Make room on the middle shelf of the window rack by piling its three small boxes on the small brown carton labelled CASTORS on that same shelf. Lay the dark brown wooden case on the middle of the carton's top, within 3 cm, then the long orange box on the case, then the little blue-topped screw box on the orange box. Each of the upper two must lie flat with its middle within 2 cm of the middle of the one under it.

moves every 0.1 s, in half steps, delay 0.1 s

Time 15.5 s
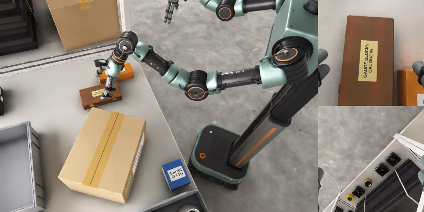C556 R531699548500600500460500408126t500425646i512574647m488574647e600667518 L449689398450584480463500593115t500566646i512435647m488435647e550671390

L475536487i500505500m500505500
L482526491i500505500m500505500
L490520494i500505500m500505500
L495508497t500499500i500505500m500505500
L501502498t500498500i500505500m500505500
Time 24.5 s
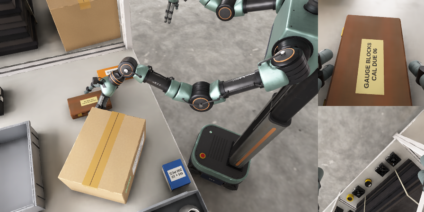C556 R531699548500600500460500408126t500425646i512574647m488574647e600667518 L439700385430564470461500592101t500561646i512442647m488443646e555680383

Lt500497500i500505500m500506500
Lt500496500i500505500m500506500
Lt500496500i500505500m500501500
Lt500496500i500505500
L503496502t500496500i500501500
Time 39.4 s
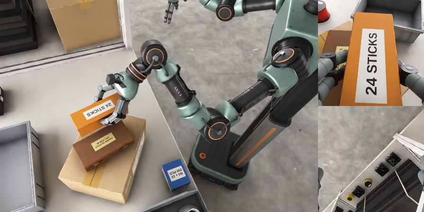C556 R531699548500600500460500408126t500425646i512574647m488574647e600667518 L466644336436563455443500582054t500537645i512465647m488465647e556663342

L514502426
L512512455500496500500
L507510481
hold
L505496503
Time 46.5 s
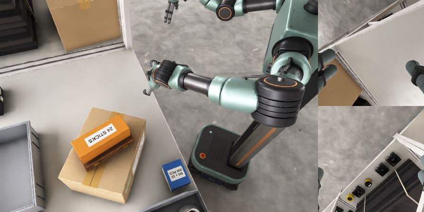C556 R531699548500600500460500408126t500425646i512574647m488574647e600667518 L503678399479582554467546417095t500557646i512445647m488445647e574598322

L559550429425570500500
L545534429434562496500
L536522433441556496500
L527510442451546495500
L521502452461536494500
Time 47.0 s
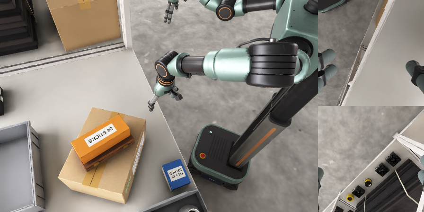C556 R531699548500600500460500408126t500425646i512574647m488574647e600667518 L515689381497600504423501436095t500557646i512445647m488445647e569585336

L515498462468528494500
L509498475479518496500
L505498489489508498500
hold
hold
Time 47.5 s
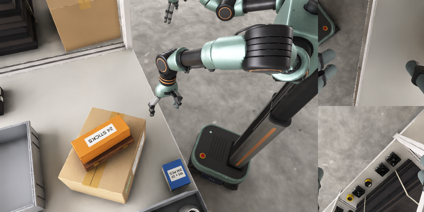C556 R531699548500600500460500408126t500425646i512574647m488574647e600667518 L517689373500599484413493452095t500557646i512445647m488445647e567581343

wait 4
L504496500
hold
L504498500
hold
L506498499
L510492485495502497500
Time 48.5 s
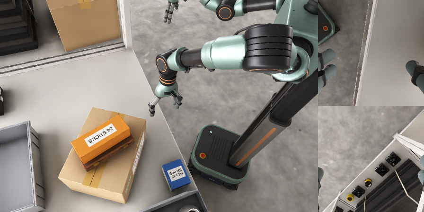C556 R531699548500600500460500408126t500425646i512574647m488574647e600667518 L517689373500599484413493451095t500557646i512445647m488445647e566581344

L515484465488502493500
L523476441480502487500
L529470424474504486500
L530472415470506484500
L527474413468506482500
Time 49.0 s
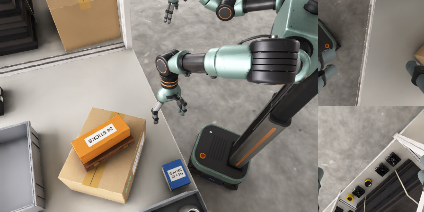C556 R531699548500600500460500408126t500425646i512574647m488574647e600667518 L522685360508595470411494455095t500557646i512445647m488445647e569584337

L517480414468506480500
L510486414467506481500
L501492416467508481500
L495494419467508481500
L493498417468506482500
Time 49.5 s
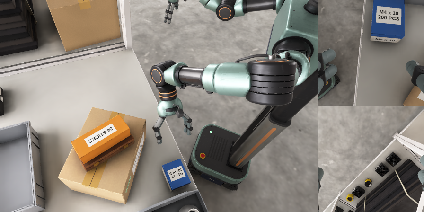C556 R531699548500600500460500408126t500425646i512574647m488574647e600667518 L525681338521581445408498461095t500557646i512445647m488445647e569591330

L495504421471506486500
L501512439479504492500
L504516456487502494500
L507512478
L504504493
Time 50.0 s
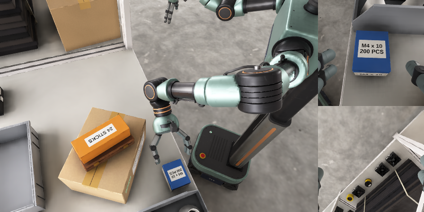C556 R531699547500600500460500408126t500425646i512574647m488574647e600667518 L523684321527567431407500464095t500557646i512445647m488445647e566598329

hold
hold
hold
hold
L509510489
L513526480
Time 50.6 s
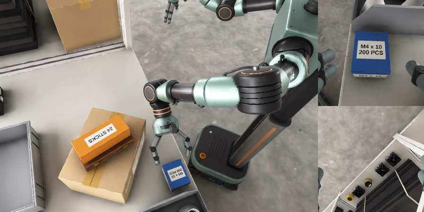C556 R531699548500600500460500408126t500425646i512574647m488574647e600667518 L523684321526567431406500465095t500557646i512445647m488445647e565599329

L516542467
L517548461t500494500i500503500m500504500
L517546466t500493500i500504500
L514536474m500504500
L512526481t500498500i500504500m500504500
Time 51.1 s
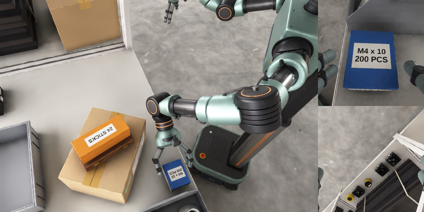C556 R531699547500600500460500408126t500425646i512574647m488574647e600667518 L526694313527567431407500464088t500553646i512447647m488447647e568608322

L511518486i500504500m500504500
L507508493t500499500i500504500m500505500
Lt500498500i500504500m500505500
Lt500497500i500504500m500505500
Lt500497500i500504500m500505500
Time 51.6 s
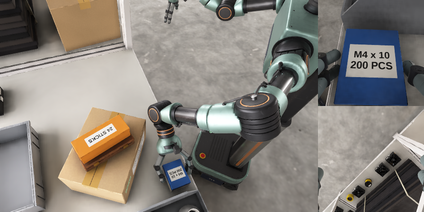C556 R531699548500600500460500408126t500425646i512574647m488574647e600667518 L527699310526567431406500465080t500550646i512452647m488453647e569612320

Lt500497500i500504500m500505500
Lt500497500i500505500m500505500
Lt500497500i500505500m500505500
L504494500t500497500i500505500m500500499
Lt500496500i500505500m500499500
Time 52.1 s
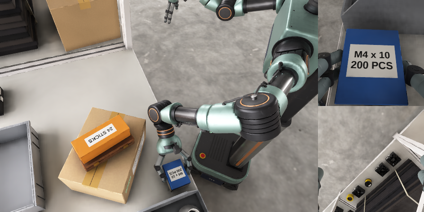C556 R531699548500600500460500408126t500425646i512574647m488574647e600667518 L527699310526567431406500465070t500546646i512458647m488459647e569612320

Lt500499500i500500499m500501500
Lt500495500i500504500m500505500
Lt500490499i500508499m500509499
Lt500486499i500512499m500511499
hold
Lt500486498i500512498m500512499
hold
Lt500486498
L507494500
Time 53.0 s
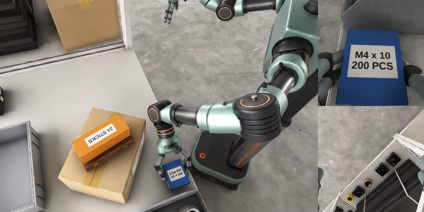C556 R531699548500600500460500408126t500425646i512574647m488574647e600667518 L527699310526567431406500465064t500543646i512461647m488461647e569612320

hold
hold
hold
L504472500
L502446501
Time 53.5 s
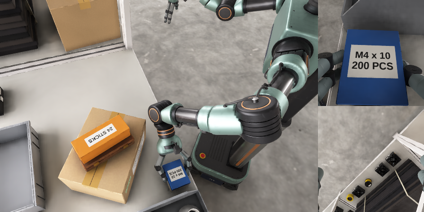C556 R531699548500600500460500408126t500425646i512574647m488574647e600667518 L528699310526567431406500465064t500543646i512461647m488461647e570613319

L490416501498504499500
L480396502498508499500
L463388503497516498500
L451392502497520498500
L444396502497526498500
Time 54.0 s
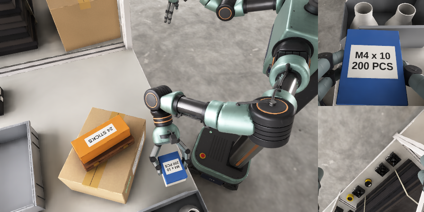C556 R531699547500600500460500408126t500425646i512574647m488574647e600667518 L521677310522566428404501472064t500543646i512461647m488461647e574611316

L441398503498528499500
L444396498499534502500
L453400496501538503500
L460406496502540501500
L464414496502540501500
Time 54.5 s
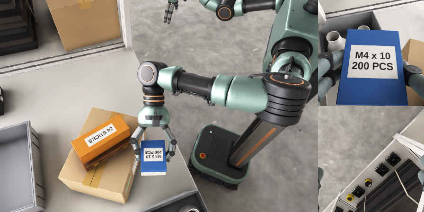C556 R531699548500600500460500408126t500425646i512574647m488574647e600667518 L505652310501566425400501500064t500543646i512461646m488461647e576596322

L464422501502540501500
L462434507503540502500
L456442513502540501500
L455454519500540500500
L449462525499542502500
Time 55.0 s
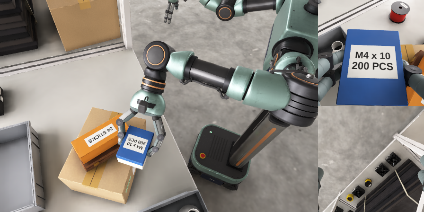C556 R531699548500600500460500408126t500425646i512574647m488574647e600667518 L493636310475568431406501535064t500543646i512461646m488461647e582592320

L447470528499540502500
L443478530499540502500
L442484532499540502500
L444492533500540500500
L449500532502536501500
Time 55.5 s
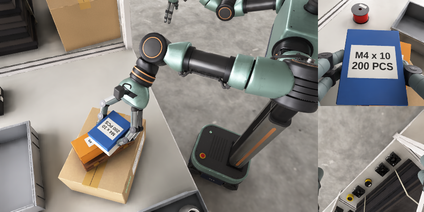C556 R531699548500600500460500408126t500425646i512574647m488574647e600667518 L477631318452567444424501565064t500543646i512461646m488461647e581586324

L463510524501528503500
L478516517501518503500
L493512507500508500500
L502502504
hold
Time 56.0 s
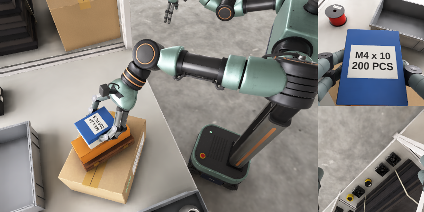C556 R531699547500600500460500408126t500425646i512574647m488574647e600667518 L468634322443568453437501578064t500543646i512461646m488461647e579586326

hold
hold
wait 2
L506496502
hold
hold
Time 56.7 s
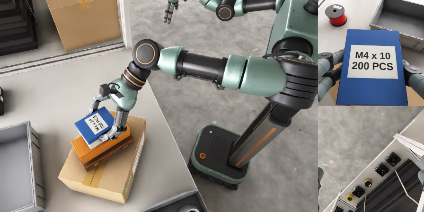C556 R531699548500600500460500408126t500425646i512574647m488574647e600667518 L468634322443568453437501578064t500543646i512461646m488461647e579586326

hold
L507506504
L507518504
L508522503
L506516502
L506512502
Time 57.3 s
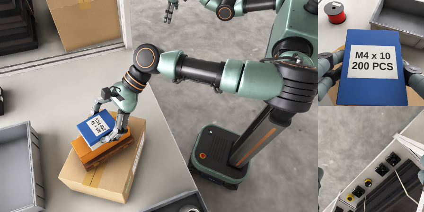C556 R531699548500600500460500408126t500425646i512574647m488574647e600667518 L469639322443568453437501578064t500543646i512461646m488461647e578588325

L506510502t500489499i500508500m500509499
Lt500496500i500503500m500503500
Lt500501500i500499500m500499500
Lt500502500i500498500m500498500
Lt500503500i500497500m500497500
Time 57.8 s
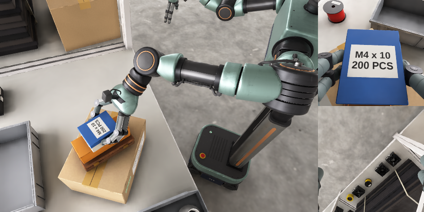C556 R531699548500600500460500408126t500425646i512574647m488574647e600667518 L469640322443567453437501578068t500545646i512459647m488460647e578590324

Lt500504500i500496500m500496500
Lt500511500i500488500m500487500
Lt500511500i500487500m500486500
hold
Lt500503500
hold
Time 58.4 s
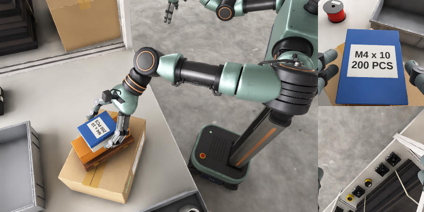C556 R531699548500600500460500408126t500425646i512574647m488574647e600667518 L469641322443568453437501578091t500555646i512447647m488447647e578590325

hold
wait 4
L514478509t500508500i500491500m500492500
L524458518t500517500i500485500m500485500
L542440531t500517500i500483500m500488501
L559434542t500510499i500490499m500490499
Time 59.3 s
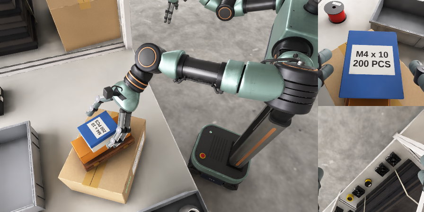C556 R531699547500600500460500408126t500425646i512574647m488574647e600667518 L470637324443568453437501578112t500565646i512437647m488436647e579588325

L573442553t500504499i500496499
L580458560t500501500i500499500
L580472560m500498500
L575480557
L559488545t500499500
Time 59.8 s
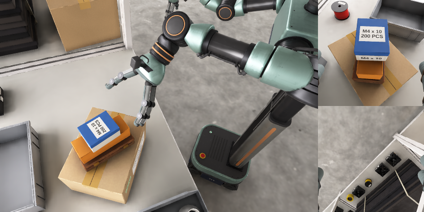C556 R531699548500600500460500408126t500425646i512574647m488574647e600667518 L487625337443567453437500578126t500576646i512426646m488426646e589582323

L544490532
L525494516
hold
hold
hold
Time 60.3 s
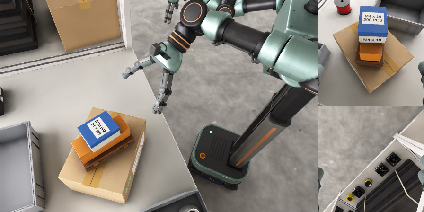C556 R531699548500600500460500408126t500425646i512574647m488574647e600667518 L496623345443567453437501578126t500575646i512426647m488426647e594578324

hold
hold
hold
hold
hold
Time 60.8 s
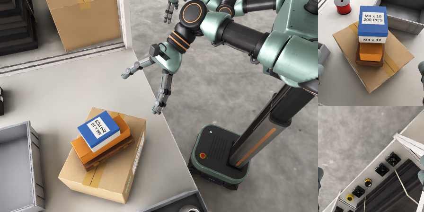C556 R531699548500600500460500408126t500425646i512574647m488574647e600667518 L496623344443568453437501578126t500575646i512426647m488426647e594578324

hold
hold
hold
hold
hold
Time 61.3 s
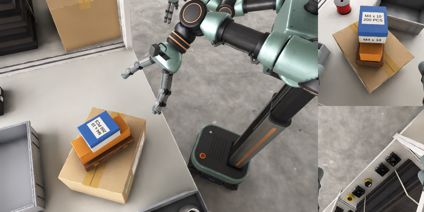C556 R531699548500600500460500408126t500425646i512574647m488574647e600667518 L496623344443568453437501578126t500575646i512426647m488426647e594578324

done
